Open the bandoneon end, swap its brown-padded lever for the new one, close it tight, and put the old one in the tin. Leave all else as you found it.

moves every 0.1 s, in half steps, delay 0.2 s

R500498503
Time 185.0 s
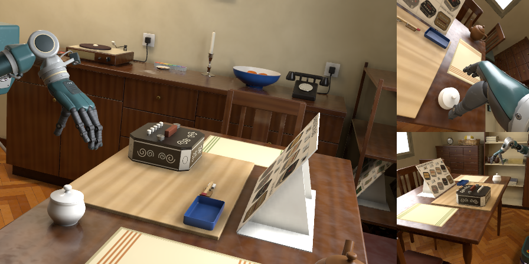C516 R434587512500600501592500460096t515488623i521606624m504606625r487607622l472604602e350568473

hold
Ri501500500r500489501l500498501
Ri502500500m501500500r500458494l502476507
Rm502500500r502437467l506446496
Rm502500500r503449447l507439468
Ri501500500r502476456l505461455
Rr501496479l501489465
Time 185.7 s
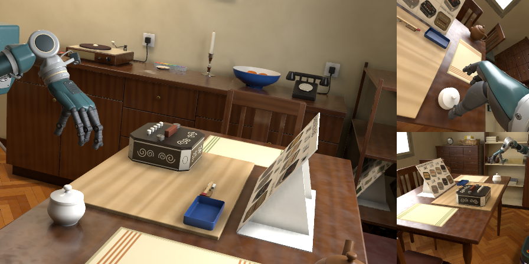C516 R434587512500600501592500460096t515488623i523605624m505606625r488563614l474577609e350568473

Rl500501483
Rr500500498
R497500503r500501496l501500497
hold
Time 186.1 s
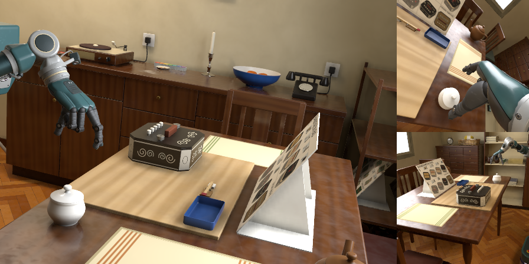C516 R434587512500600501592500460096t515488623i524605624m506606625r490539570l478539563e350568473

R500500503r500500498e494496500
R500500503r500500499e496492501
Re492490499
Re490488498
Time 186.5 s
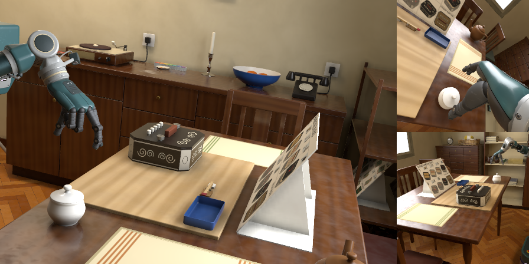C516 R434587512500600501592500460096t515488623i524605624m506606625r490540567l479539560e349568473

Re490484498
Re490484501
Re487482500
Re487478500
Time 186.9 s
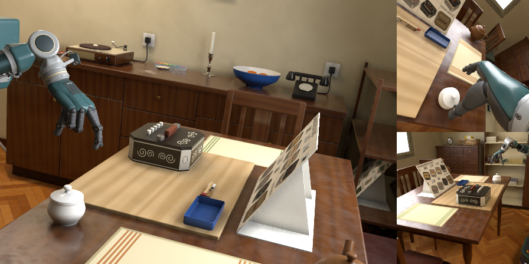C516 R434587512500600501592500460096t515488623i524605624m506606625r490540566l479539560e348565473

Re487478500
Re487476500
Re487474500
Re488474502
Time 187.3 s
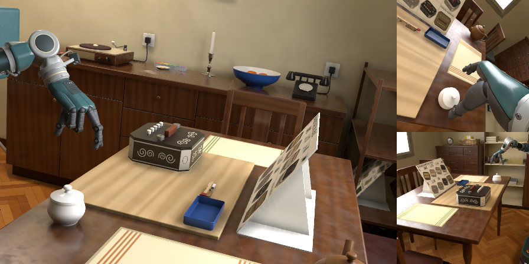C516 R434587512500600501592500460096t515488623i524605624m506606625r490540566l479539560e346561473

Re488474502
Re488474502
Re488474502
Re490474503
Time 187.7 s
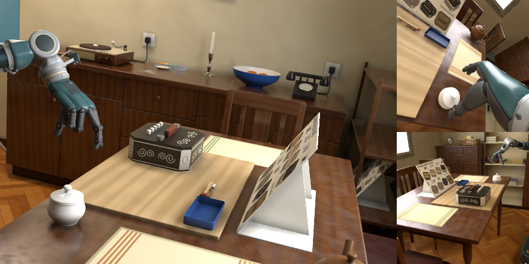C516 R434587512500600501592500460096t515488623i524605624m506606625r490540566l479539560e344555474

Re490472503
Re490472503
Re491474502
Re493476504
